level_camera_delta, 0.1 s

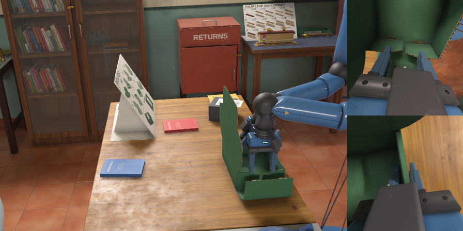R 218 756 1375, -55 83 9, -8 -16 98, 21. L 259 705 1136, 0 100 0, 100 0 4, 59. Base. Camera 788, -2 41 91, 100 4 0

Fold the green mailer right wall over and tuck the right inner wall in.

R499513500502501500499 L501507500500500499501 B500500500
